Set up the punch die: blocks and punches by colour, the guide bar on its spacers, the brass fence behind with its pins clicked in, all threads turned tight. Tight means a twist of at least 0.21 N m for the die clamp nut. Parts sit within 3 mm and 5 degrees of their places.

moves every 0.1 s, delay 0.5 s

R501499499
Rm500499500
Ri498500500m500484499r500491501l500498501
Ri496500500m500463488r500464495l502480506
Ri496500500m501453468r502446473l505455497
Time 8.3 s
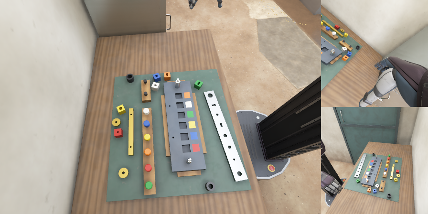C562 R535588397500600500400500503081t513490603i518589604m503590605r489590602l476588586e607545444

Ri497500500m502464463r502456456l506448473
Rm501484473l503467461
Rm501496488l502489470
Rm500499494l500500486
Rm500500496r500501496l501500496
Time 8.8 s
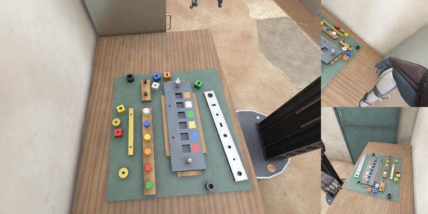C562 R535587397500600500400500503073t513490603i515589604m503562599r489566601l477576590e607545444

Rr500500498 B501501504
Rr500500498l500500499 B505503516
Rr500500499 B510506532
B514509546
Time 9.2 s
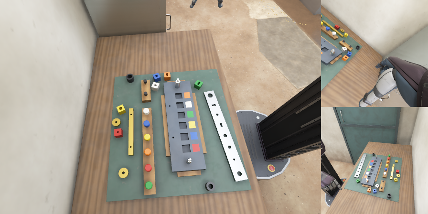C562 R535587397500600500400500503061t513489603i513589604m505537566r491533560l482532554e607545444

R497501497l500501499 B517512557
Rr500501499 B520514566
B521515571
B521514571
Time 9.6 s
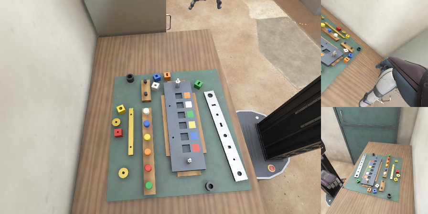C562 R532587393500600500400500499061t513489603i513589604m505537563r491533557l482532551e604545442

B520514567
B518512559
B515510550
B510507535
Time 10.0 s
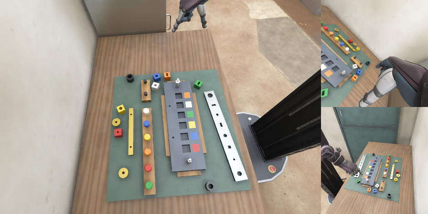C562 R516587364500600500402500482061t513489603i513589604m505537563r491534556l482533550e580545427

B506504520
hold
hold
hold
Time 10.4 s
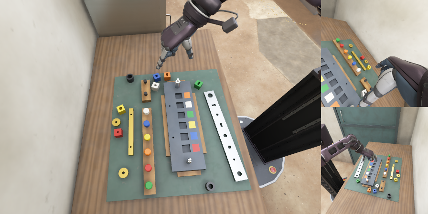C562 R504588330500600500407500463061t513489603i513589604m505537563r491534556l482533550e554545404

hold
hold
R495499499t500510501i500490501
R489498500t500512501i500489501
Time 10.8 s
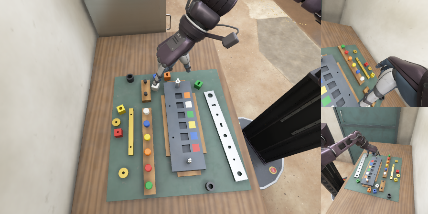C562 R503587321500600500409500458061t513489603i513589604m505537563r491534556l482533550e547545395

R479498500t500514501i500486501
R470500499t500512500i500487500
R460504499500499500500t500512500i500487500
R453509500t500502500i500499500
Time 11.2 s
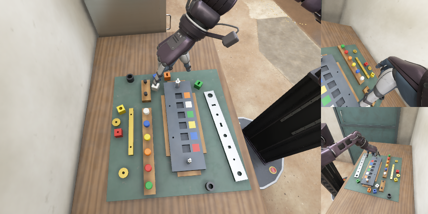C562 R502587321500600500409500458060t513490603i513588604m505537563r491534556l482533550e547545395

R452517500500499501500t501516498i501486498m500500499r500500499l501500499
R453524500500499501500t500503500i500496500m501500500r501500500l501500500e486507476
R458532500t500503500r501500500
R462537500500499501500t500511498i500489498m500500499r500500499
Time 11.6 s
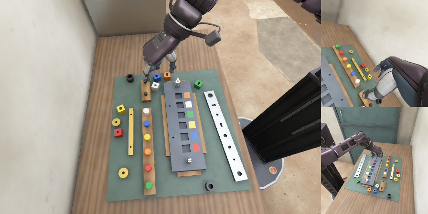C562 R492587322500600500409500458035t513506605i513570605m505537563r491534556l482533550e545545392

R468543500t499500500i500501500m499500500r499500500
R473546500500499501500i500503500
R479550500t500494501m500500501
R484550500500499501500
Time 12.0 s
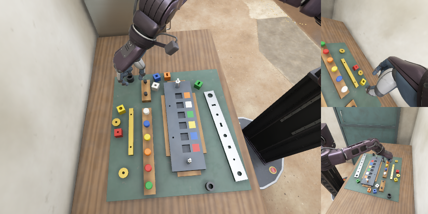C562 R473595322501600500410501457020t513516604i513561605m505537562r492534555l482533550e539548384

R490545500
R495537500
R499527500500500501500
R501519500
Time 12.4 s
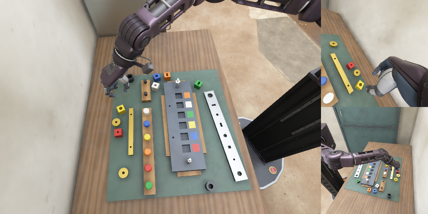C562 R460613323501600500411501455019t512517604i513561605m505537562r491534555l482533550e534557374

R501509500
hold
hold
R502499499
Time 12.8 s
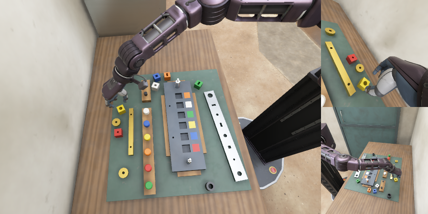C562 R455630323501600500411501455022t513515605i513563605m505537563r491534555l482533550e532568367

hold
R502501500
R502505500e501499499
R502510500
R502513500
R502512500
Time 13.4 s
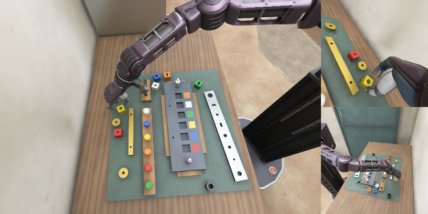C562 R455634323500600500411500455022t513515605i513563605m505537563r491534555l482533550e532571365

hold
hold
hold
Rt500506500i500496500
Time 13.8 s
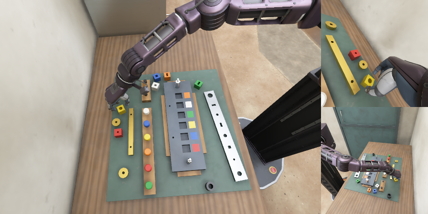C562 R455636323500600500411500454022t513515605i513563605m505537563r491534555l482533550e532571365

hold
Rt500506500
Rt500505500i500496500
Rt500504500
Rt500504500i500501500
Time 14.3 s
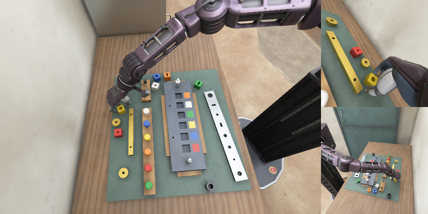C562 R455640323500600500411500455022t513515605i513563605m505537563r491534555l482533550e532574364

Rt500503499i500497499
Rt500507498i500492499m500500498r500500498l500500498
Rt501510497i501487497m500500497
Rr500500497
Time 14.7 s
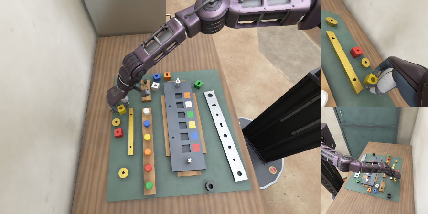C562 R455640323500600500411500455013t513522605i513559605m505537563r491534555l482533550e532574364

Rt501512497i502488497m500500497l501500498
R501496499r500500498
R503489499500498500500m500500497r500500498l501500498
R505481499499494501500r500500498l500500498
R513476497498490501500
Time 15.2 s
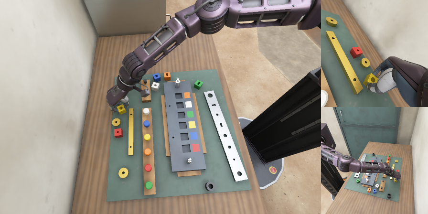C562 R455640323500600500411500455011t513524604i513558605m505537560r491534554l482533548e532574364

R523473494498486500500m500500498r500500498l500500498
R530476493498483500500
R534480491497481500500
R536486491497481500500m500500498r500501499l500501499
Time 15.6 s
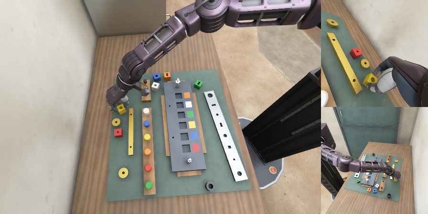C562 R456637323500600500412500453011t513524605i513557605m505537557r492534551l483533546e532573364

R536490490497481500500
R536493491497481499500
R535494491496480498500e506501514
R534496491497481498500m500501499r500501499l500501499
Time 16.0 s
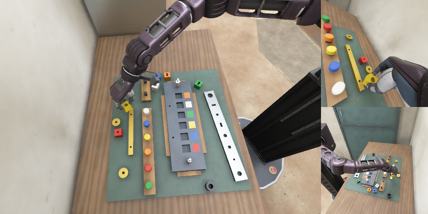C562 R464628321499600497423498436011t513524605i513557605m505537555r492533549l482533544e534568374

R534498490497481499500
R535499490497481499500
R535500491497481498500
R536501491497481498500r500501499
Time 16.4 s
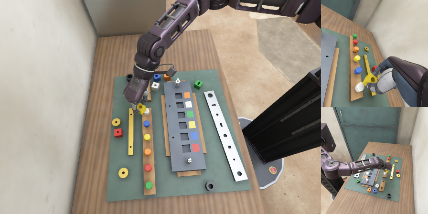C562 R479624316501600493443495418011t513524605i513557605m505537553r492534548l482534544e537567383

R538504490498481498500
R537507489498481498500
R536511490498482498500
R530514492498485498500
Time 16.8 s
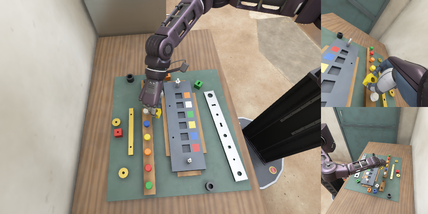C562 R492624312504599489467491406011t513524605i513557605m505538553r492535547l482535543e539568387

R520515494499490498500e498506494
R510511497500494499500
R504506499500497499500
hold
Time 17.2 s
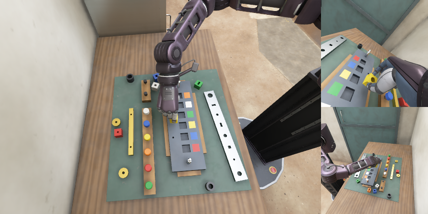C562 R507626308510599488494489401011t513524605i513557605m505538553r492536547l482535543e540571388

hold
hold
hold
hold
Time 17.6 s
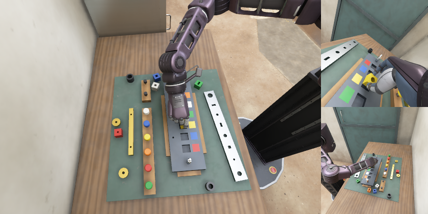C562 R514631306513598488507487401011t513524605i513557605m505538553r492536547l482535543e540574386

R502498499
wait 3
R500499500500501501500
R499500501500502502500
R499501501
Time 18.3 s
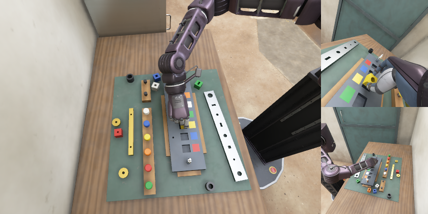C562 R514631306514598488507487401011t513524605i513557605m505538553r492536547l482535543e540574386

R500503500
R501504499
R501503499
R499501501
R498500502500500501500
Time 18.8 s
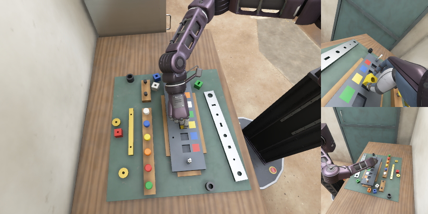C562 R514631306513598488506487401011t513524605i513557605m505538553r492536547l482535543e540574387

R501500500503500504500
R503501498506500508500
R505501497508500510500
R505502496508501510500
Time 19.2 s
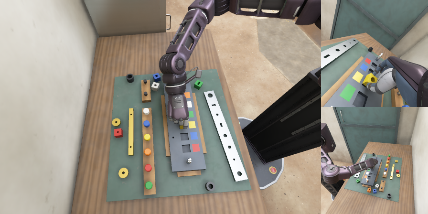C562 R513633306512598488505487401011t513524605i513557605m505538553r492536547l482535543e540575386

R504503497505500506500
R503503498
R502504499
R502505499
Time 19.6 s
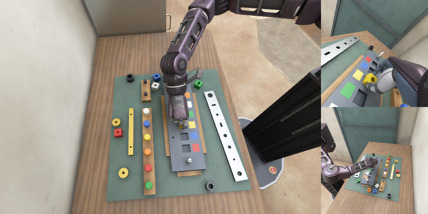C562 R513634306507599492506492401011t513524605i513558605m505538553r492536547l482535543e540574386

hold
hold
hold
Rt501509498i501491498
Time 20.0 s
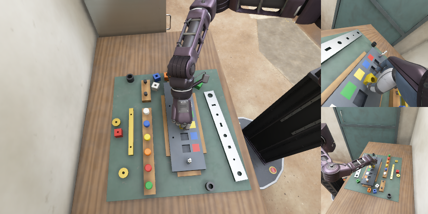C562 R514635306498600500506500400011t513524605i513558605m505538553r492536547l482535543e539572385

Rt500503499i500497499
Rt500499500i500501500
Rt500497500i500503500
Ri500503500
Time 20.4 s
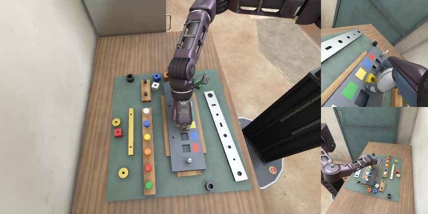C562 R514636305499600500506500400011t513524605i513558605m505538553r492536547l482535543e539572385

R501500500
Rt500497500i500499500m500499502r500500501l500500501
Ri500499500m500500505r500499503l500499503
R501499499m500500505r500498506l501497504
R501496499m500500505r500500504l500499503
R501494499m500499504r500500503
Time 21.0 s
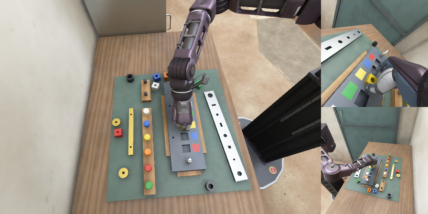C562 R514636305499600499506500400016t513521605i513561605m505538553r492536547l482535543e539572385

R501492500m500499504r500500502l500500501
R501492501t500499500i500501500l500500501
R498492504500502500500r500500502
R495492509500503500500l500500501
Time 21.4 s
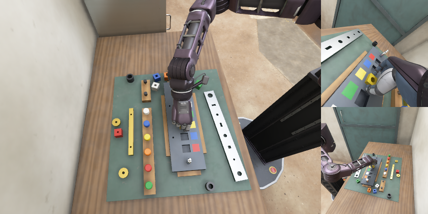C562 R514636305499600499506500400018t513518605i513560605m505537557r492534551l482533546e539572385

R489493518500504500500m500500501r500499502l501499503
R484494526501506500500
R479495534501509500500e510494518
R477496538500511500500e512494520
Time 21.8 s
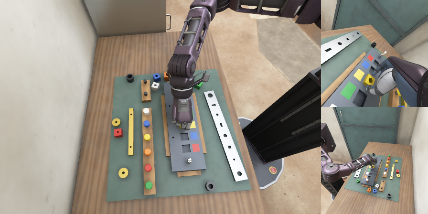C562 R514633306498600500506500400018t513518605i513561605m505536562r492534553l482533547e539571386

R474498542500512500500e513495520
R474500543500512500500
R473501543500513500500
R475503541500512500500
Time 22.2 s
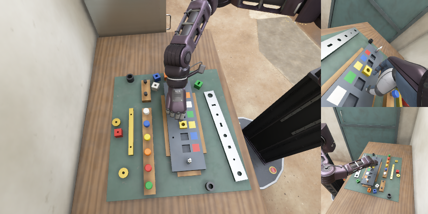C562 R509631315499600500499500400019t513517605i513561605m505536562r492534555l482532550e542570390

R478505537501510500500
R481506531501508500500
R486507523500506500500
R491508515500504500500
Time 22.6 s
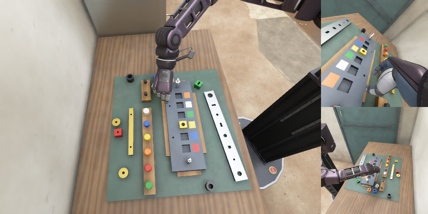C562 R498630332499600500482499402019t513517605i513561605m505536563r492533556l482532550e547568398

R496505507
hold
hold
hold
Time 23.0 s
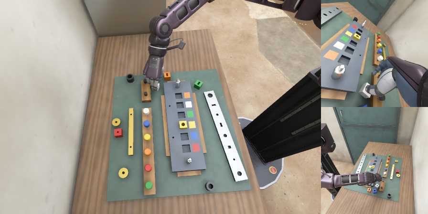C562 R490633347500600500468500405019t513517605i513561605m505536563r492533556l482532550e550569401

R501504499
R501509499
R501513499
R501514499
R501509499
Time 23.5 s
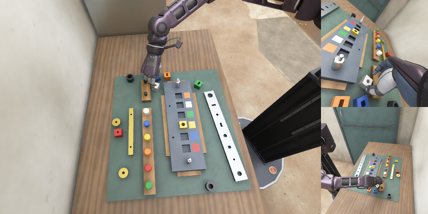C562 R488634350500600500466500406019t513517605i513561605m505536563r492533556l482532550e550570401

R501503499
hold
Rt500506500i499496500
hold
